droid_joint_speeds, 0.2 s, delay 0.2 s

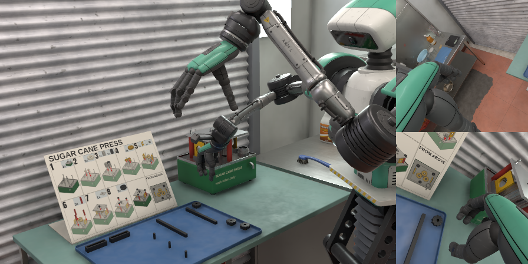R joints 38 77 -58 119 37 -95 116, 387 -415 145, 1 -2 -100, 29 -96 2, 41, tips 15 19 124, 23 75 125, 6 75 126, -10 40 66, -21 39 60. L joints 89 41 -44 95 62 -109 38, 504 207 526, 0 0 -100, -100 0 0, 96, tips 15 12 123, 21 -106 124, 4 -106 125, -13 -107 122, -28 -104 102. Torso joints 447. Base. Camera 688 1153 739, -17 -95 -26, -98 18 -4

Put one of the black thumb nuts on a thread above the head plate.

[-0.24, -0.36, -0.21, 0.16, -0.39, -0.15, 0.34, 0.55, 0.000, 0.000, 0.000, 0.000, 0.010, 0.000, 0.000, 0.009, -0.005, 0.000, 0.000, 0.000, 0.000, 0.000, 0.000, 0.00, 0.00, 0.00, 0.01, 0.00, 0.00, 0.00, 0.00, 0.000, 0.000, 0.000, 0.000, 0.000, 0.000, 0.000, 0.000, 0.000, 0.000, 0.000, 0.000, 0.000, 0.000, 0.000, 0.000, 0.000, 0.000, 0.00]
